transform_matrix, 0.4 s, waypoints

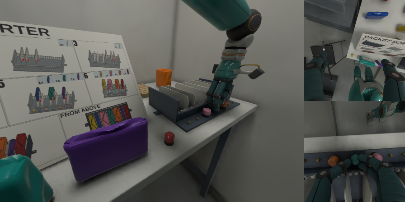R 240 -474 43, 2 4 -100, 23 97 4, 16, tips 0 -16 145, 12 18 146, -12 17 147. L 508 169 357, 0 0 -100, 0 -100 0, 126, tips 0 75 145, 12 -74 147, -12 -74 147. Base. Head -45 24. Camera 171 -66 202, 65 -64 -41, -71 -71 0
right matrix: -0.972 0.234 0.018 0.240 0.235 0.971 0.040 -0.474 -0.008 0.043 -0.999 0.043; gripper: 0.016; thumb: 0.000 -0.016 0.145; index: 0.012 0.018 0.146; middle: -0.012 0.017 0.147
left matrix: 1.000 0.003 0.003 0.508 0.003 -1.000 -0.002 0.169 0.003 0.002 -1.000 0.357; gripper: 0.126; thumb: 0.000 0.075 0.145; index: 0.012 -0.074 0.147; middle: -0.012 -0.074 0.147
base: 0.000 0.000 0.000
head: -0.783 0.420

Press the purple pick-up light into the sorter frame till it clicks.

right matrix: -0.990 0.137 0.017 0.265 0.138 0.990 0.027 -0.492 -0.013 0.029 -0.999 0.123; gripper: 0.028; thumb: 0.000 -0.023 0.145; index: 0.012 0.023 0.147; middle: -0.012 0.023 0.146
left matrix: 1.000 0.003 0.004 0.507 0.003 -1.000 -0.003 0.169 0.004 0.003 -1.000 0.357
